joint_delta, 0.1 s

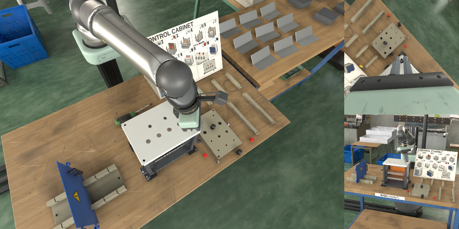R joints 8 60 38 38 -18 71 -40, 789 116 263, 23 30 -93, 79 -61 0, 9. Torso joints 592. Base. Camera 935 -81 750, -40 26 -88, 52 86 2

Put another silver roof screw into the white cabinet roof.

R525489514551512454491491
